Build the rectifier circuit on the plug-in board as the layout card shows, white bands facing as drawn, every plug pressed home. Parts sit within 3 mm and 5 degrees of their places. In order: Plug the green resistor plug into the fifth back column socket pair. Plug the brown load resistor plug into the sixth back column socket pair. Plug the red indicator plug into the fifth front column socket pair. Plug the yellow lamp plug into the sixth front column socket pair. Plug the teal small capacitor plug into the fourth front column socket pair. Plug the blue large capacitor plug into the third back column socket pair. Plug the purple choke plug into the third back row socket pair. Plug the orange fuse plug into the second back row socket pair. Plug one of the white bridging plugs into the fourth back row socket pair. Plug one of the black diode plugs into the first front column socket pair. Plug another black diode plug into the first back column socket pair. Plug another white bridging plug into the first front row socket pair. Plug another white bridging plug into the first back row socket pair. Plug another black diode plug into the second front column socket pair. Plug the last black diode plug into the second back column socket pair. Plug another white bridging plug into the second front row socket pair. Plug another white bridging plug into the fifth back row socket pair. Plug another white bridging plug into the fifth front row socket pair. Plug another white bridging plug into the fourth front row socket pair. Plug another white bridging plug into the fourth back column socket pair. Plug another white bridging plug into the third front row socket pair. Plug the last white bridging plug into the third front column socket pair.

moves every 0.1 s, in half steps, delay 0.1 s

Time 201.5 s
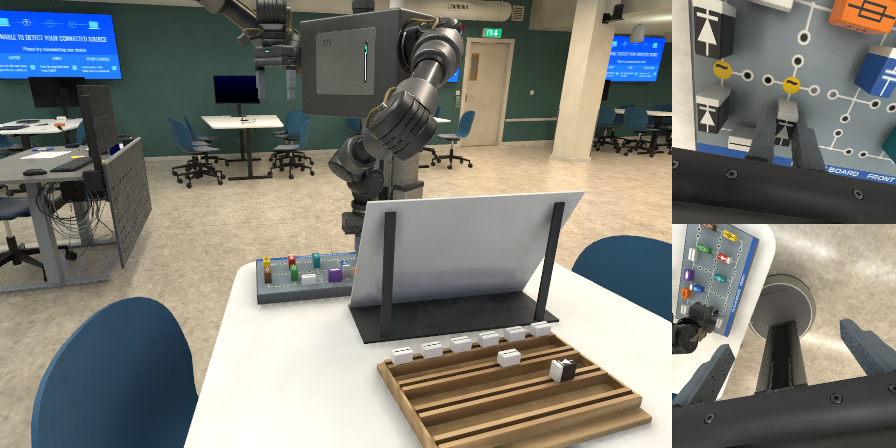C519 R461509540500600501426500567110e404429561 L520611501500600500402500482019e532518445

hold
L500498500
L500476494500502500500
L500448486500506500500
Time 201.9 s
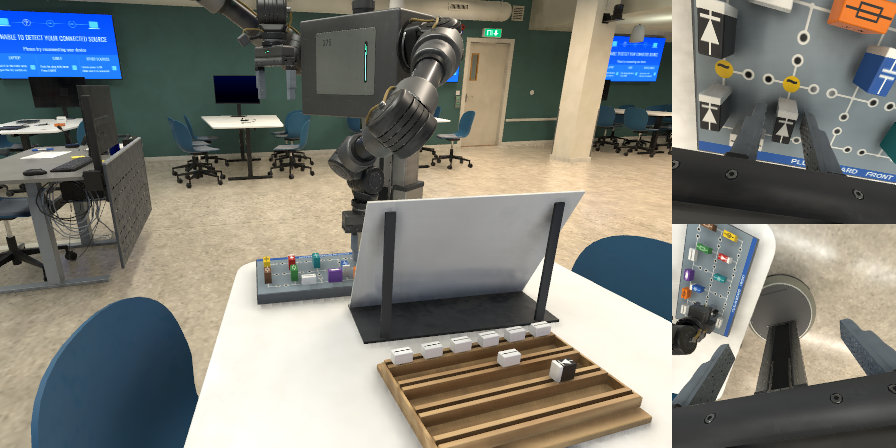C519 R461509541500600501426500567110e404429561 L520610501500600500402500482036e532518445

L498422465500512500500e498424465
L499414443503516500500e528402451
L499408426503516500500
L502408424503516500500
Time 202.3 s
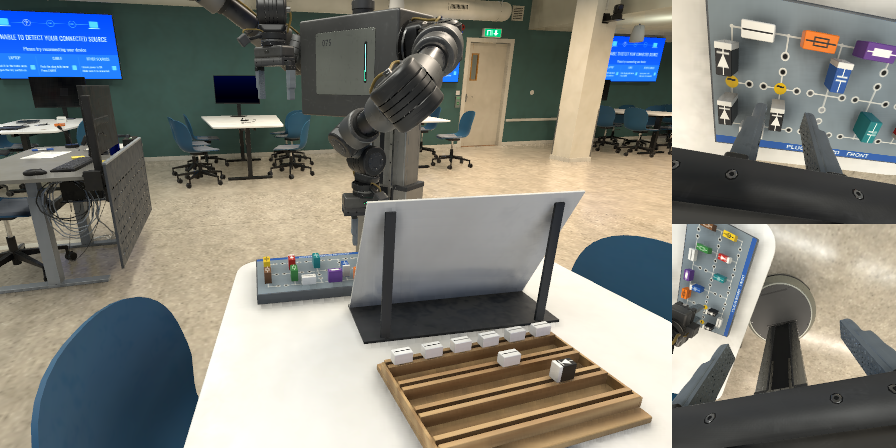C519 R461509541500600501426500567110e404429561 L520595493500600501400500490036e533505439

L504410424503516500500
L504410421503514500500
L504412421504514499500
L506414419504514499500
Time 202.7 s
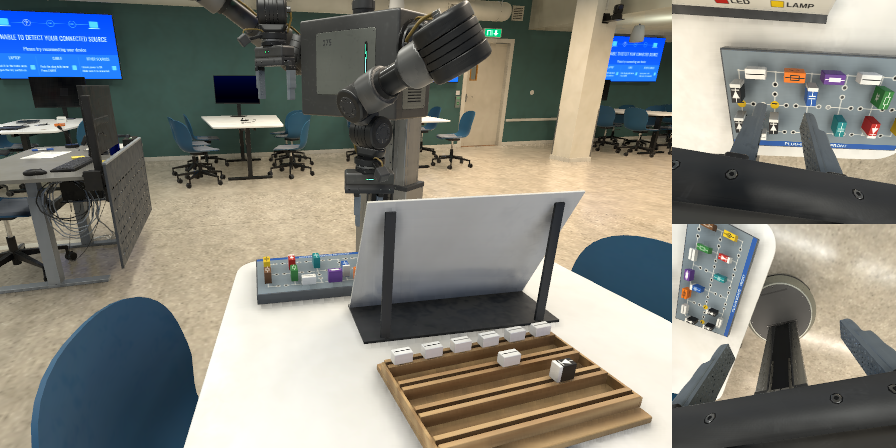C519 R461509541500600501426500567110e404429561 L520577478499600503400499500036e548484430

L509416419503516500500
L510418418501514501500e588426501
R500500500 L514418413501516499500
L516420412501516499500
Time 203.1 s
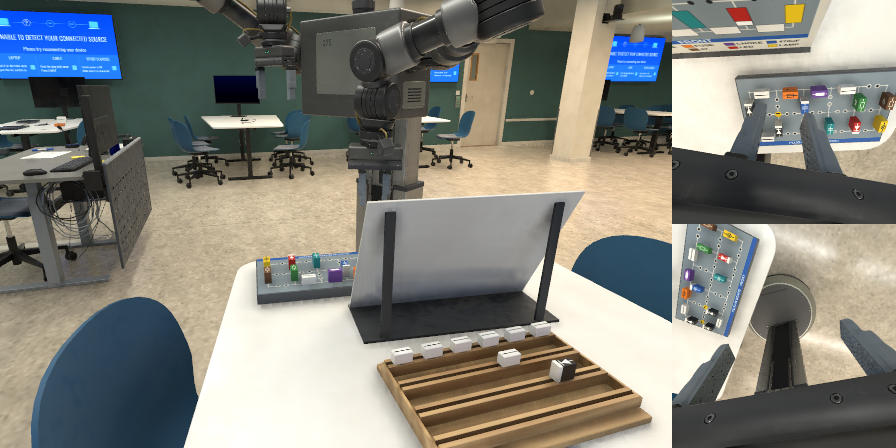C519 R461509540500600501426500567110e404429561 L522560461499600505401499511036e567468429

L521424412501516499500
L525428410500516500500e560446519
L532434406499516499500e551448519
L538438403499518499500e546458519
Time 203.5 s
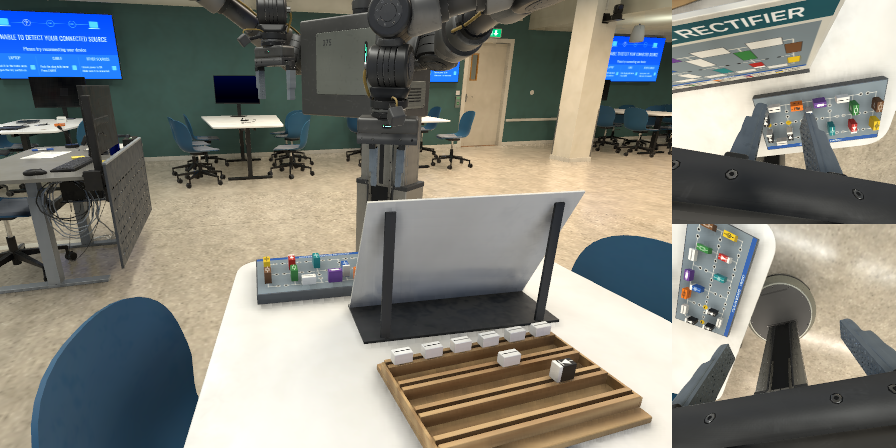C519 R461509540500600501426500567110e404429561 L527544441501600506403499523036e584455432

L548452404499520499500e546466519
L558468406496522499500e541476518
L569488406494524500500e547496515
L576508412494524500500e548516511
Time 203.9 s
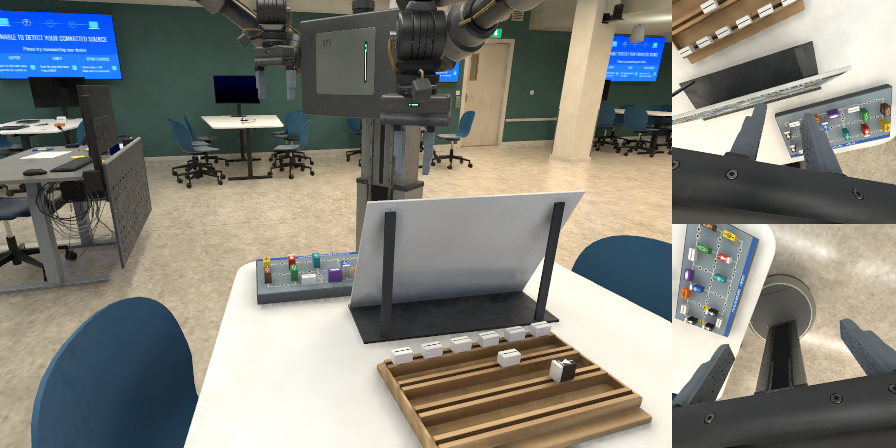C519 R461509541500600501426500567110e404429561 L536536424501600504407500536036e591450435

L584532422494526500500e554528510
L585550432494526500500e552542509
L585564443494526500500
L583572449494526500500
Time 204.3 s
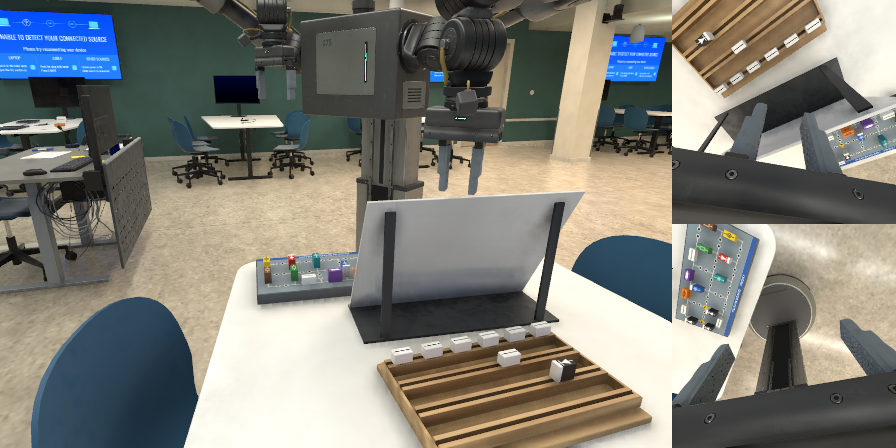C519 R461509541500600501426500567110e404429561 L553543409501600502414500551036e601455437

L580580455494528500500
L577584458494530500500e540554511
L574586461496530501500e531562508
L574588461497532500500e527562507
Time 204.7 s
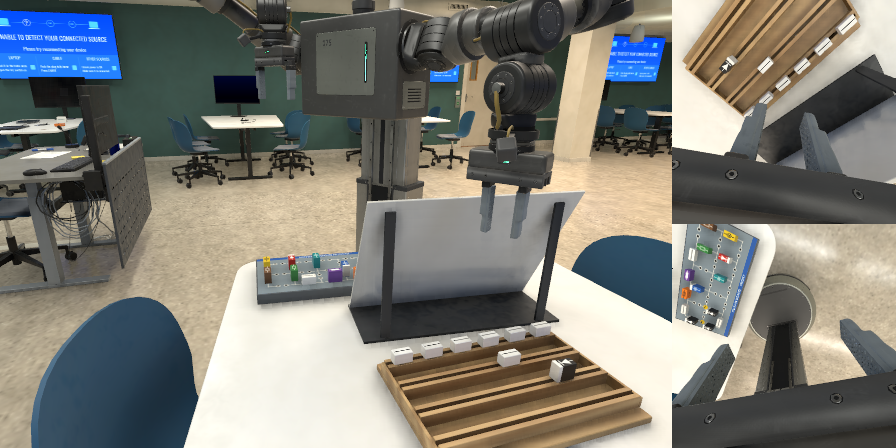C519 R461509541500600500426500567110e404429561 L568558400500600499426501567036e609465439

L572590461497534500500e509554503
Re499500501 L566592461500536500500e496550496
L562594459500538500500
L556594459500538500500
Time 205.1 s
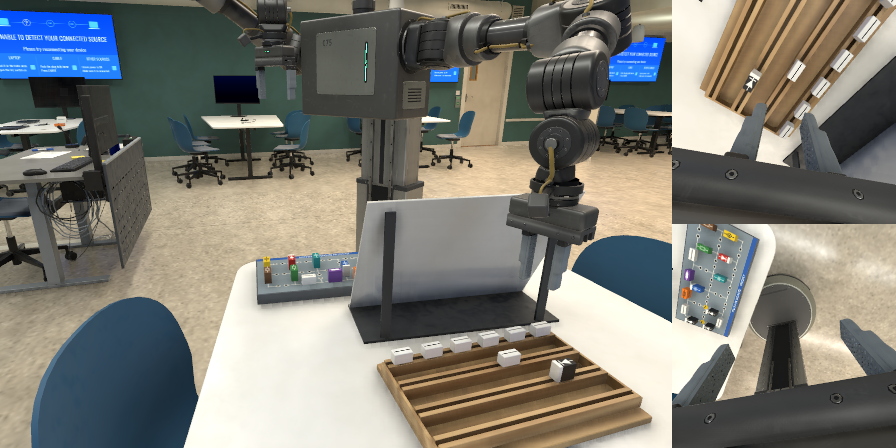C519 R461509541500600500426500567110e404429561 L582576392499600499443500582036e611476439

L547596462499538499500
L535594467500536497500
L519582480500530497500
L510564490499520499500
